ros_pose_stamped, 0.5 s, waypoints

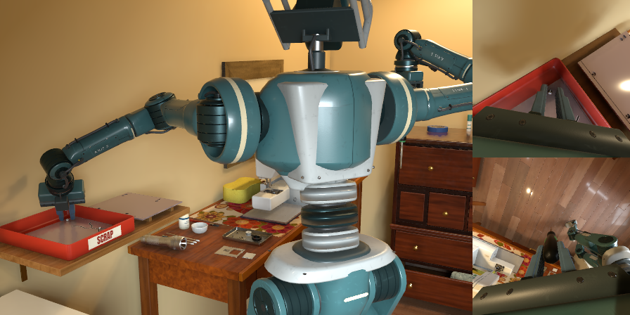R 212 -450 1205, 0 0 -100, -97 24 0, 25. L 477 505 956, 57 -12 -82, -20 -98 0, 18. Base. Camera -865 632 1382, 88 -42 -21, -44 -90 -2
right_pose: {position: {x: 0.2124, y: -0.4503, z: 1.2050}, orientation: {x: 0.618, y: -0.787, z: 0.000, w: 0.003}}
right_gripper: {position: 0.0253}
left_pose: {position: {x: 0.4775, y: 0.5046, z: 0.9557}, orientation: {x: 0.948, y: -0.095, z: 0.301, w: 0.032}}
left_gripper: {position: 0.0180}
base: {forward: 0.0000, left: 0.0000, turn_left: 0.000}

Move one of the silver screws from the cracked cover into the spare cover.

right_pose: {position: {x: 0.2126, y: -0.4501, z: 1.2049}, orientation: {x: 0.618, y: -0.786, z: 0.000, w: 0.003}}
right_gripper: {position: 0.0003}
left_pose: {position: {x: 0.4780, y: 0.5049, z: 0.9539}, orientation: {x: 0.948, y: -0.095, z: 0.301, w: 0.032}}
base: {forward: 0.0001, left: 0.0006, turn_left: -0.001}
